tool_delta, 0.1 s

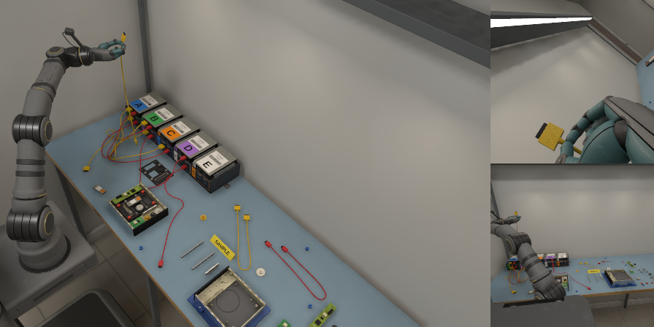R -342 693 1198, 66 -16 73, 75 2 -67, 0, tips 16 31 91, 16 43 92, 6 37 55. Base. Camera 1203, 7 72 70, 99 -10 0

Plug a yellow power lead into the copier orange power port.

R475499470500500500501t499506497i501495497m500500499
